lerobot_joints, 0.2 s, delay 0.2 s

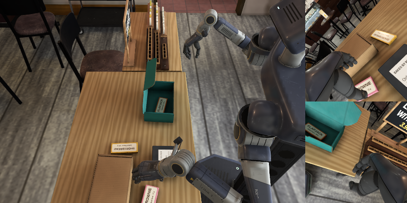R joints 84 60 -63 102 71 -97 0, 397 -381 975, -27 9 -96, 95 16 -26, 24, tips 15 27 124, 21 66 125, 4 66 126, -13 67 122, -28 69 109. L joints 105 62 -96 124 47 -67 26, 384 352 924, 0 0 -100, -99 -11 0, 78, tips 15 0 125, 21 -93 126, 4 -93 125, -13 -94 121, -27 -91 108. Torso joints 586. Base. Camera 240 713 1843, 22 -61 -76, -94 -35 0
{"right_j1.pos": 84.0, "right_j2.pos": 59.6, "right_j3.pos": -63.1, "right_j4.pos": 101.9, "right_j5.pos": 70.6, "right_j6.pos": -97.4, "right_j7.pos": -0.2, "right_grip.pos": 25, "right_thumb_x.pos": 15.4, "right_thumb_y.pos": 27.1, "right_thumb_z.pos": 124.2, "right_index_x.pos": 20.7, "right_index_y.pos": 66.2, "right_index_z.pos": 125.3, "right_middle_x.pos": 3.9, "right_middle_y.pos": 66.4, "right_middle_z.pos": 125.5, "right_ring_x.pos": -12.5, "right_ring_y.pos": 67.0, "right_ring_z.pos": 121.9, "right_little_x.pos": -27.5, "right_little_y.pos": 69.1, "right_little_z.pos": 109.1, "left_j1.pos": 104.5, "left_j2.pos": 62.2, "left_j3.pos": -96.1, "left_j4.pos": 123.7, "left_j5.pos": 47.4, "left_j6.pos": -66.6, "left_j7.pos": 26.5, "left_grip.pos": 81, "left_thumb_x.pos": 14.9, "left_thumb_y.pos": 0.2, "left_thumb_z.pos": 124.5, "left_index_x.pos": 21.2, "left_index_y.pos": -92.6, "left_index_z.pos": 125.6, "left_middle_x.pos": 3.9, "left_middle_y.pos": -93.1, "left_middle_z.pos": 125.2, "left_ring_x.pos": -12.8, "left_ring_y.pos": -93.8, "left_ring_z.pos": 121.3, "left_little_x.pos": -26.8, "left_little_y.pos": -91.2, "left_little_z.pos": 108.4, "t1.pos": 586.1, "forward.pos": 0.0, "left.pos": 0.0, "turn_left.pos": 0.0}

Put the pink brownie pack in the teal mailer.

{"right_j1.pos": 84.0, "right_j2.pos": 59.8, "right_j3.pos": -63.0, "right_j4.pos": 101.9, "right_j5.pos": 70.8, "right_j6.pos": -97.5, "right_j7.pos": -0.1, "right_grip.pos": 25, "right_thumb_x.pos": 15.5, "right_thumb_y.pos": 26.8, "right_thumb_z.pos": 124.3, "right_index_x.pos": 20.7, "right_index_y.pos": 66.4, "right_index_z.pos": 125.4, "right_middle_x.pos": 3.9, "right_middle_y.pos": 66.3, "right_middle_z.pos": 125.4, "right_ring_x.pos": -12.6, "right_ring_y.pos": 67.4, "right_ring_z.pos": 121.9, "right_little_x.pos": -27.5, "right_little_y.pos": 69.3, "right_little_z.pos": 109.0, "left_j1.pos": 106.4, "left_j2.pos": 81.0, "left_j3.pos": -104.9, "left_j4.pos": 122.6, "left_j5.pos": 54.6, "left_j6.pos": -49.7, "left_j7.pos": 33.3, "left_grip.pos": 81, "left_thumb_x.pos": 15.0, "left_thumb_y.pos": 0.1, "left_thumb_z.pos": 124.5, "left_index_x.pos": 21.2, "left_index_y.pos": -92.8, "left_index_z.pos": 125.6, "left_middle_x.pos": 4.0, "left_middle_y.pos": -93.3, "left_middle_z.pos": 125.2, "left_ring_x.pos": -12.8, "left_ring_y.pos": -94.0, "left_ring_z.pos": 121.3, "left_little_x.pos": -27.5, "left_little_y.pos": -94.6, "left_little_z.pos": 106.7, "t1.pos": 585.0, "forward.pos": 0.0, "left.pos": -0.2, "turn_left.pos": 0.0}
